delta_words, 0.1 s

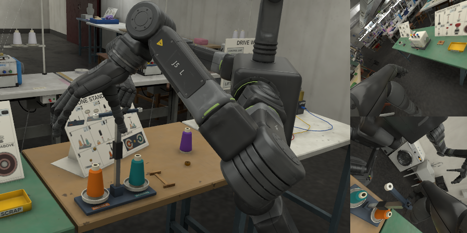R -155 388 1153, -27 94 -20, 58 -1 -81, 9, tips 15 29 124, 15 63 125, 7 45 63, -10 43 56, -22 42 51. L -141 259 666, 0 100 1, 99 -1 15, 96, tips 15 12 123, 21 -106 124, 4 -106 125, -13 -107 122, -28 -104 102. Base. Camera 711, 2 32 95, 100 -7 0

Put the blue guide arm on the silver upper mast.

R left 1 down 4 close 9t501515495i502485495m500500500r500500500l500500500 L right 0 B500500500
